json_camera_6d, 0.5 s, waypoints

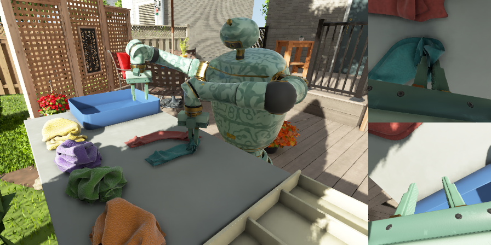R -205 -118 996, -1 92 39, -95 12 -30, 46. L 37 77 834, 3 93 38, 96 8 -27, 8. Base. Camera 1232, 1 -92 -39
{"right": {"position": [-0.205, -0.118, 0.996], "rotation": [0.326, 0.375, -0.868, -0.945, 0.120, -0.304], "gripper": 0.046}, "left": {"position": [0.037, 0.077, 0.834], "rotation": [0.284, -0.370, 0.885, 0.959, 0.083, -0.272], "gripper": 0.008}, "base": [0.000, 0.000, 0.000]}

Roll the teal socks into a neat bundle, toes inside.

{"right": {"position": [-0.205, -0.118, 0.996], "rotation": [0.326, 0.374, -0.868, -0.945, 0.120, -0.304], "gripper": 0.046}, "left": {"position": [0.020, 0.058, 0.825], "rotation": [0.112, -0.388, 0.915, 0.979, -0.115, -0.168], "gripper": 0.005}, "base": [0.000, 0.000, 0.000]}
